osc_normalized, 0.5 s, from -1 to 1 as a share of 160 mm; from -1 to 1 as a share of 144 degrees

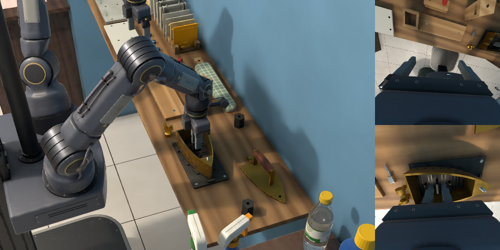R 466 -138 880, 0 0 -100, -4 -100 0, 20. L 401 200 1103, 0 0 -100, 11 -99 0, 110. Base. Camera -12 -1250 2018, 28 70 -66, 93 -38 -1

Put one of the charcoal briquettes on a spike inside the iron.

[0.448, 0.188, 0.244, -0.010, -0.036, -0.043, -0.05, 0.002, 0.001, -0.001, 0.000, 0.000, 0.000, -1.00, 0.000, 0.000, 0.000]
